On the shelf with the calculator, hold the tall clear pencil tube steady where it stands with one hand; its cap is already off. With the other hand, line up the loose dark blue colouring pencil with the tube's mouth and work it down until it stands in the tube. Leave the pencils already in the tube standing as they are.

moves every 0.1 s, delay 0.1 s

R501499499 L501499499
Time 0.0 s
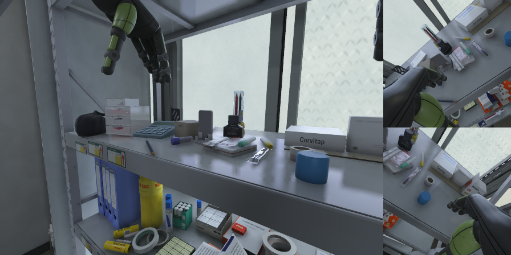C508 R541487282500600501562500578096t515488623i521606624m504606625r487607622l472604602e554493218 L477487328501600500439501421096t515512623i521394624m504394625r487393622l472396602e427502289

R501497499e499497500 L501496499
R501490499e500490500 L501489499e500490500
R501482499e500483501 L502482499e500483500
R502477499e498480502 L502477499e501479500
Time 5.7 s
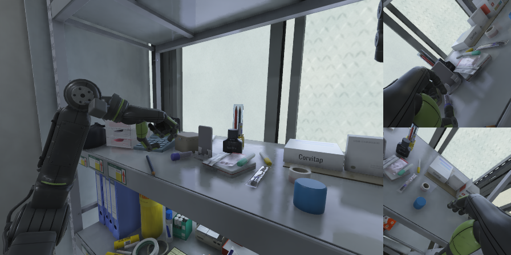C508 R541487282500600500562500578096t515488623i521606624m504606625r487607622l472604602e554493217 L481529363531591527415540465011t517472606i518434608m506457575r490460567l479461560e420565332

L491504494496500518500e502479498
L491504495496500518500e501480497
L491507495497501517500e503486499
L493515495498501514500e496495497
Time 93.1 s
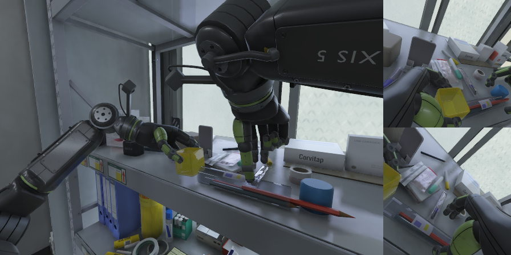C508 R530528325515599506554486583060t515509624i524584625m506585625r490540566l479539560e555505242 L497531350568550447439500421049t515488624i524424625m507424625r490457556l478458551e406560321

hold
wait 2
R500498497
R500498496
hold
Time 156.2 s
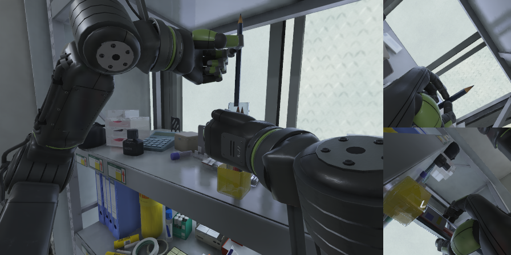C508 R522515330540490591408500540032t515523624i524569625m506570625r490543556l478542551e582506228 L522477331600494505505497400000t518465606i519446608m507456566r490458558l478459553e428533328

L499513499500507500500
L499513499500507500500
L499513499500507500500
L499512499500507500500
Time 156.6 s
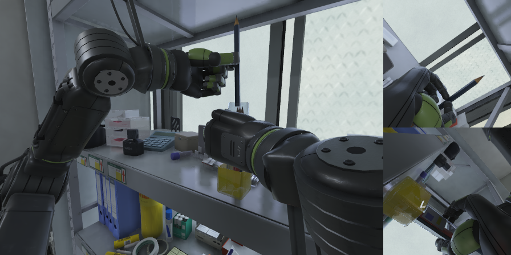C508 R522515330540490591408500540032t515523624i524569625m506570625r490543556l478542551e582506228 L522483331600494495494497400000t518465606i519446608m507456566r490458558l478459553e424540329

L498511499500507500500
L498512498501507500500
L499513498501505500500
L499513498500503500500e489510496
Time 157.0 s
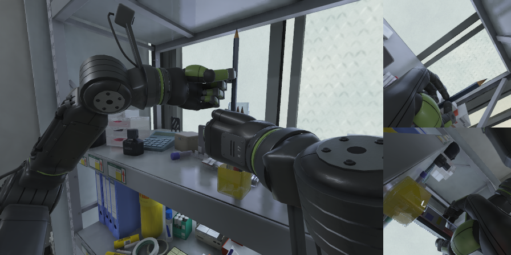C508 R522515330540490591408500540032t515523624i524569625m506570625r490543556l478542551e582506228 L521490331599494484484497401000t518465606i519446608m507456566r490458558l478459553e419547329

L500513498e490507495
L500511498
L500506497
hold
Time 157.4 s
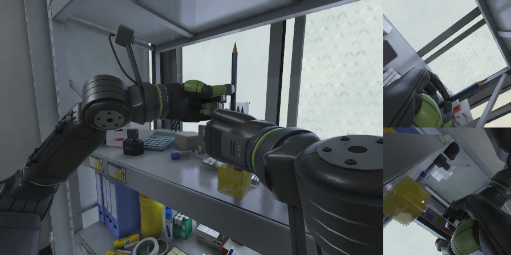C508 R522515330540490591408500540032t515523624i524569625m506570625r490543556l478542551e582506228 L521495331598494481481497402000t518465606i519446608m507456566r490458558l478459553e416550327

L501499498
hold
hold
hold
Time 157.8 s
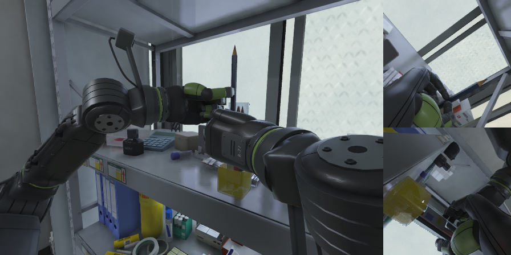C508 R522515330540490591408500540032t515523624i524569625m506570625r490543556l478542551e582506228 L521496331598494481481497402000t518465606i519446608m507456566r490458558l478459553e415550327

hold
L501492498
Rt502511498m500496499 L502485498
L503483498
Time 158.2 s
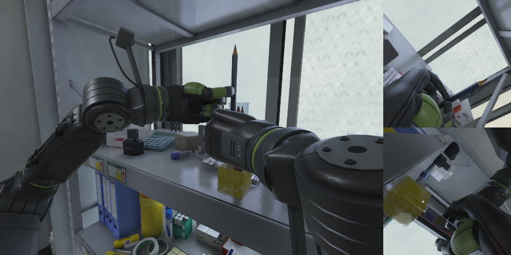C508 R522515330540490591408500540032t515523624i524569625m506570625r490543556l478542551e582506228 L521495331598494481481497402000t518465606i519446608m507456566r490458558l478459553e416550327

L503482498
L502477498
L501472498
L500469498
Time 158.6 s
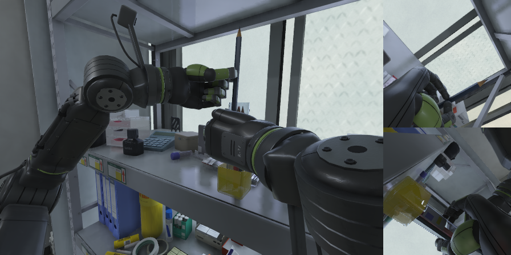C508 R522514330540490591408500540032t516523624i524569625m506570625r490543556l478542551e582506228 L522487331598494481481497402000t518465606i519446608m507456566r490458558l478459553e421545329

L499470499501500501500
L494477502503500505500
L489488505505501509500
L484500508506502512500t500497500i501504498
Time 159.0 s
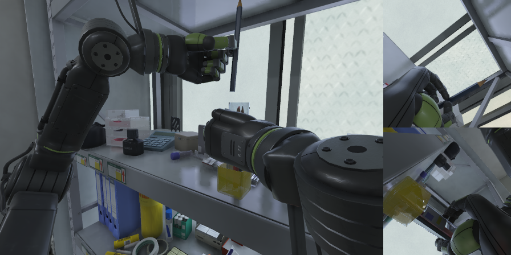C508 R522514330540490591408500540032t516523624i524569625m506570625r490543556l478542551e582506228 L521475332598498481481498402000t518465606i519446608m507456566r490458558l478459553e426538329

L482509510507502515500e493500496
L482515511508502516500
L484518510509503516500
L486520510509503517500
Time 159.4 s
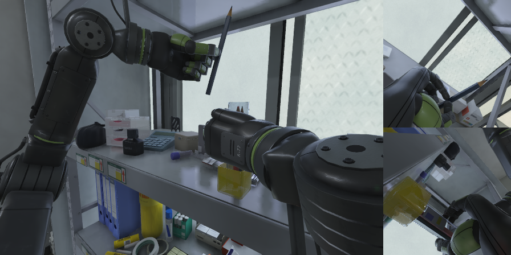C508 R522514330540490591408500540032t516523624i524569625m506570625r490543556l478542551e582506228 L513479337595521479478504403000t518465607i519447608m507456566r490458558l478459553e425537328

L486521511508503517500
L486521511508504517500
L486522510508504516500
L486522510508504516500
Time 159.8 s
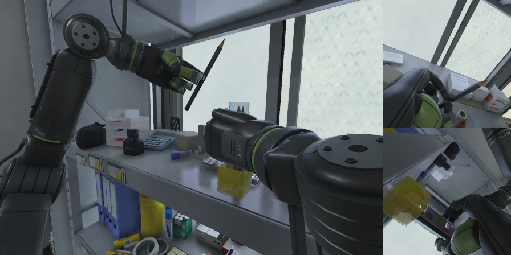C508 R522514330540490591408500540032t516523624i524569625m506570625r490543556l478542551e582506228 L506490342585547478470509405000t518465607i519447608m507456566r490458558l478459553e423539328

L486522510508504517500
L487523510508504517500
L487523510508504517500
L487523510507504517500
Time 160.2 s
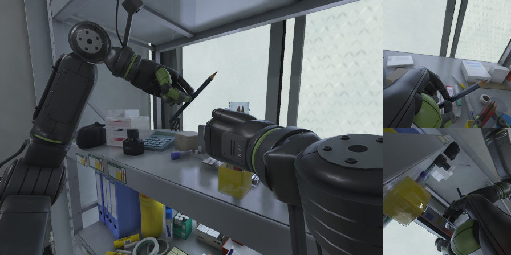C508 R522514330540490591408500540032t516523624i524569625m506570625r490543556l478542551e582506228 L499502348570569480462512408000t518465607i519447608m507456566r490458558l478459553e423540328

L487523510507504517500e497500499
L487522510507504516500
L487522510508504516500
Rt500511498 L487522510507504517500
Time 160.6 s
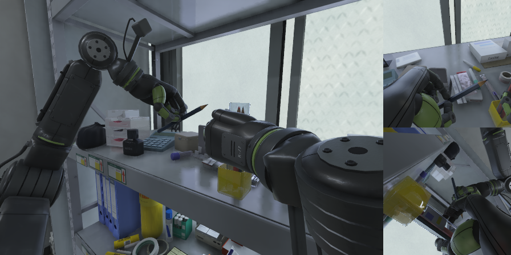C508 R522515330540490591408500540032t516523624i524569625m506570625r490543556l478542551e582506228 L492513353549586485453511412000t518465607i519447608m507456566r490458558l478459553e422541328

L487522510507505517500
L488522510507505517500
L487522510507505517500
L488520509506505516500
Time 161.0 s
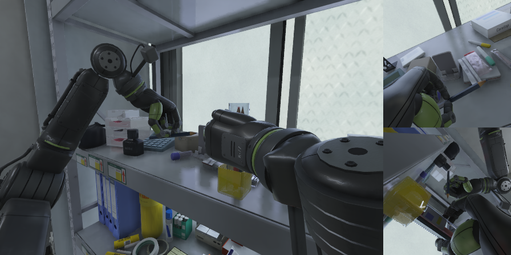C508 R522515330540490591408500540032t515523624i524569625m506570625r490543556l478542551e583506228 L485524359524597492445507417000t518465607i519447608m507456566r490458558l478459553e422542328

L489520508506504514500
L492520505505503511500
L495520502503502507500
L498519500
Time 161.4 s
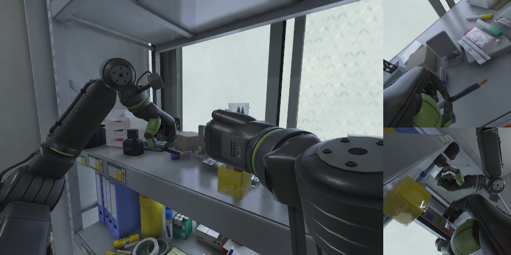C508 R522515330540490591408500540032t515523624i524569625m506570625r490543556l478542551e582506228 L480534363502600499439501421000t518465607i519447608m507456566r490458558l478459553e420545329

L499516499500500501500
L500508498
hold
hold
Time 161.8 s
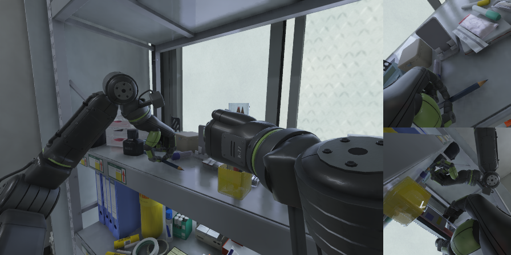C508 R522515330540490591408500540032t515523624i524569625m506570625r490543556l478542551e583506228 L479541364499600500438500422000t518465607i519447608m507456566r490458558l478459553e418549328

hold
hold
L500499498
L500501498
L500503498
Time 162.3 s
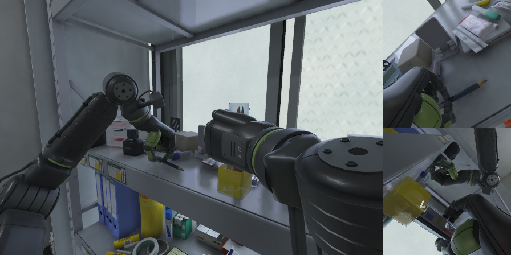C508 R522515330540490591408500540032t515523624i524569625m506570625r490543556l478542551e582506228 L479541364500600500438500421000t518465607i519447608m507456566r490458558l478459553e417549328

L500503498
L500503498
L501503498
L501503498
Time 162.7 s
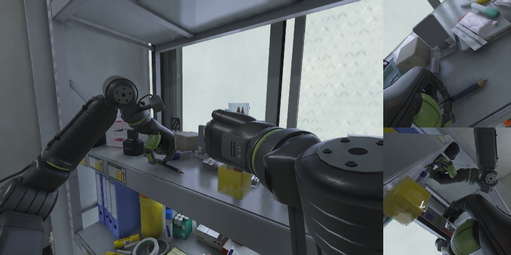C508 R522515330540490591408500540032t515523624i524569625m506570625r490543556l478542551e583506228 L479543364500600500438500421000t518465607i519447608m507456566r490458558l478459553e417550328

L500504498
L500504498
L500503498
L500503498
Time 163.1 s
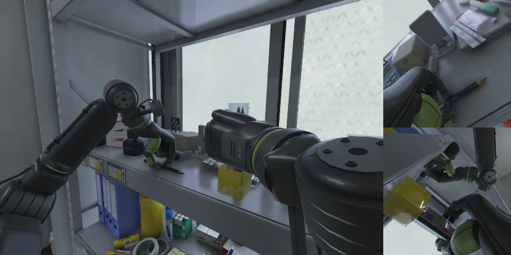C508 R522515330540490591408500540032t515523624i524569625m506570625r490543556l478542551e583506228 L479545364500600500438500421000t518465607i519447608m507456566r490458558l478459553e416552328

L500498498
L500498498500500500500
hold
hold
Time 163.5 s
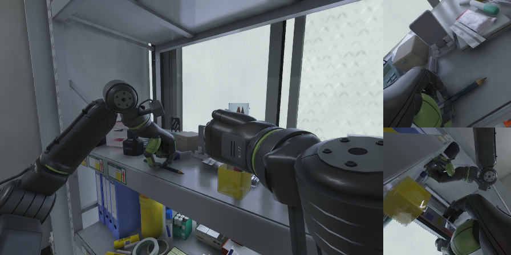C508 R522515330540490591408500540032t515523624i524569625m506570625r490543556l478542551e582506228 L479545364500600500438500421000t518465607i519447608m507456566r490458558l478459553e415552328

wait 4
L500498499t500498499i500502499
L500497499t500499500i500501500
Lt500502500i500498500
L501496497t500505501i500496499
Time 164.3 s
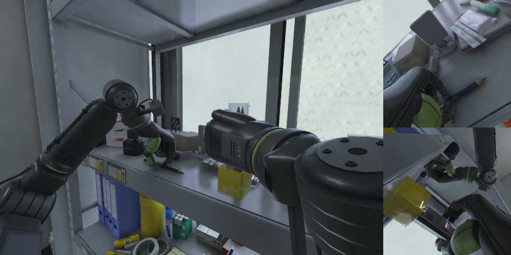C508 R522515330540490591408500540032t515523624i524569625m506570625r490543556l478542551e582506228 L479545364500600500438500421000t517465607i519446609m507456566r490458558l478459553e416552328

L505492494t500510499i499488499m500500502r500501502l500500501
L509489490501500500500t500507501i499489500m500500505r500500503l500500503
L517492483501500501500t500503499i499492500m500500506r500500504
L523497478501500502500m500500505r500500504
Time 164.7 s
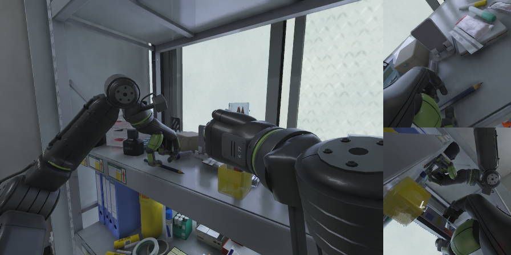C508 R522515330540490591408500540032t515523624i524569625m506570625r490543556l478542551e583506228 L482542362500600501438501421013t517473607i518435608m507456569r490459561l478459555e417550328

L521500480501500502500m500500504r500500502l500500502
L514500486r500500502
L507499492r500500502
L502499496500501500500l501500501
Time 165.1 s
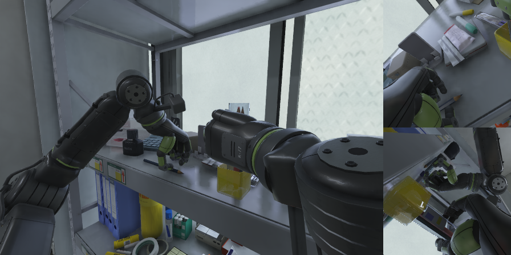C508 R522515330540490591408500540032t515523624i524569625m506570625r490543556l478542551e582506228 L489542355497600502438500421013t518473606i518433608m507456574r490459564l478459557e421547330

hold
Lr500501501l501501501
hold
hold
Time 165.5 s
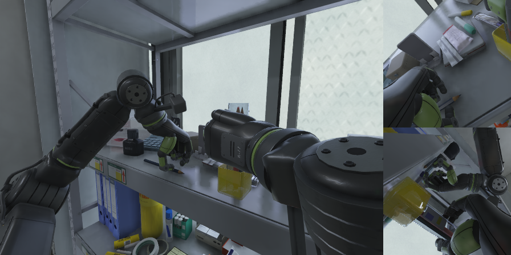C508 R522515330540490591408500540032t515523624i524569625m506570625r490543556l478542551e582506228 L490542355498600502438500422013t518473606i518433608m507456574r490459566l479460559e422547330

Ll500501501
hold
L499501499
L499503499
L500504499
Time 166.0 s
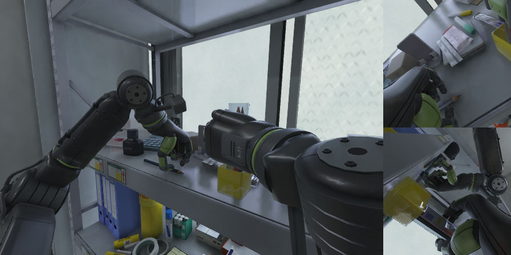C508 R522515330540490591408500540032t515523624i524569625m506570625r490543556l478542551e582506228 L489543355498600502438500422013t518473606i518433608m507456574r490460566l478461560e422547330

L501505499
L501505498
L500504498
L500504498
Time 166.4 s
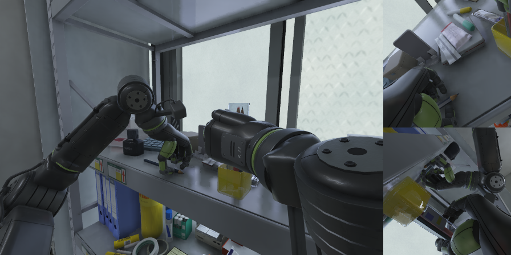C508 R522515330540490591408500540032t515523624i524569625m506570625r490543556l478542551e582506228 L490545355497600502438500422013t518473606i518433608m507456574r490460566l478461560e421549330

L500499498
L500498498i499500501
hold
hold
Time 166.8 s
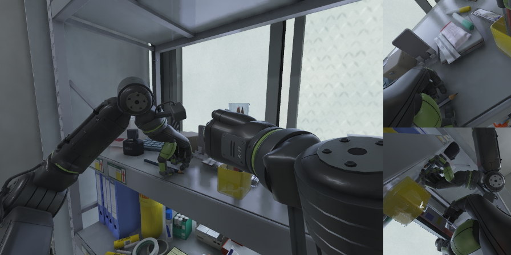C508 R522515330540490591408500540032t515523624i524569625m506570625r490543556l478542551e582506228 L489546355498600502438500422013t517473606i517433607m507456574r490460566l478461560e420549330

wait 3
Lt500498500i500502501
Lt500495500i500505500
hold
Li501505500
Lt500498500i501505500
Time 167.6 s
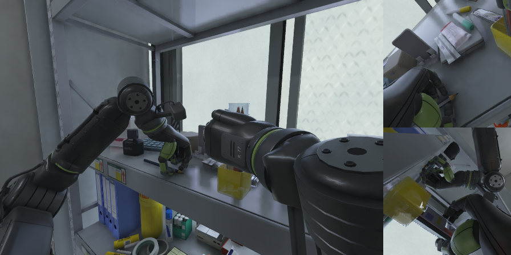C508 R522515330540490591408500540032t515523624i524569625m506570625r490543556l478542551e582506228 L489546355498600502438500422007t517469606i518438607m507456574r490460566l478461560e420549330

hold
Lt500498500i500505500
Lt500497500i500504500
Lt500497500i500504500
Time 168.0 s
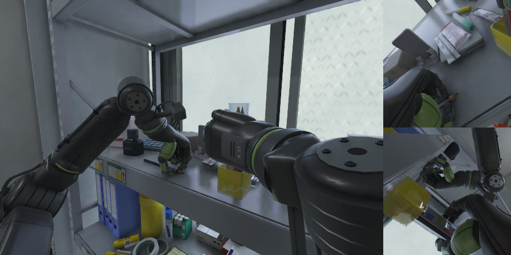C508 R522515330540490591408500540032t515523624i524569625m506570625r490543556l478542551e582506228 L489546355498600502438500422001t517466606i519444607m507456574r490460566l478461560e420549330

Lt500497500i500504500
Lt500500499i500501499
Lt501498498i501502498m500500497r500500497l501499498
L500500498
Lt500497499i500503499m500500497r500500497l501500497
Lm500500497r500500497l500500498
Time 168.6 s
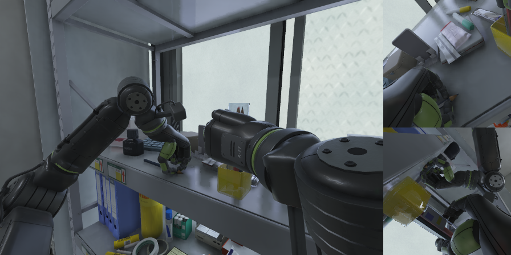C508 R522515330540490591408500540032t515523624i524569625m506570625r490543556l478542551e582506228 L489546355498600502438500422000t518465606i519445607m507456572r490460564l479460558e420549330

Lm500500497l500500498
Lm500500497r500500497l500500498
L500499498m500500497r500499498l500499498
L500494498
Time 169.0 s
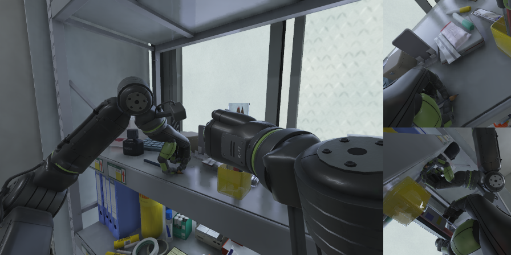C508 R522515330540490591408500540032t515523624i524569625m506570625r490543556l478542551e582506228 L489546355498600502438500422000t517465606i519446607m507456568r490460561l479460555e420549330

L500487498
L501482497500499499500t501497499i501504499m500500499r500499499l500500499
L502480496500499497500
L503478495499498494500
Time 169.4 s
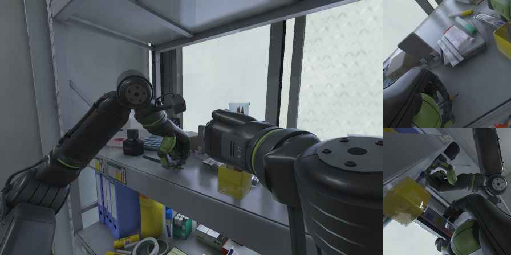C508 R522515330540490591408500540032t515523624i524569625m506570625r490543556l478542551e582506228 L490541355498600502438500422000t517465606i519446608m507456566r490459559l478459554e422547330

L504476493497496490500
L505473491496495487500
L506471490496494484500
L508470489496494483500
